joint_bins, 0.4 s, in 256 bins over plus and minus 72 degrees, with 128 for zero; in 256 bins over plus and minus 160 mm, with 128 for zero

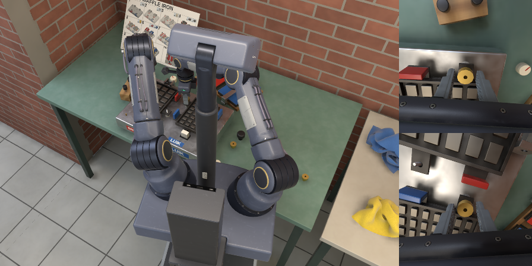R joints -37 76 12 52 -29 69 -38, 495 195 942, 0 0 -100, 100 6 0, 36. L joints 4 49 -27 70 1 57 49, 560 397 942, 0 1 -100, 94 -34 0, 36. Torso joints 580. Base. Camera -560 -105 2096, 60 14 -79, 21 -98 -1

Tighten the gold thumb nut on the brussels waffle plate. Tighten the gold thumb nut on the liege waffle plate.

133 130 141 127 115 132 49 83 119 133 109 128 146 129 201 83 128 128 128 128
